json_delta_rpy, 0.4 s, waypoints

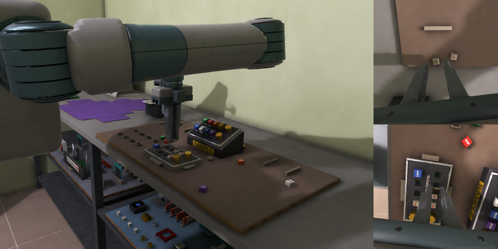R 506 33 79, 0 -1 -100, 100 0 0, 15. L 724 375 69, 0 0 -100, -99 -14 0, 33. Base. Camera -46 -742 397, 60 75 -28, 79 -61 3

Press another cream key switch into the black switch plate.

{"right": {"position": {"x": 0.0, "y": -0.1, "z": -28.0}, "rotation": {"roll": 0.5, "pitch": -0.3, "yaw": 0.5}, "grip": 0.06}, "left": {"position": {"x": -0.6, "y": -0.1, "z": -11.8}}, "base": {"forward": 0.0, "left": 0.1, "turn_left": 0.0}}
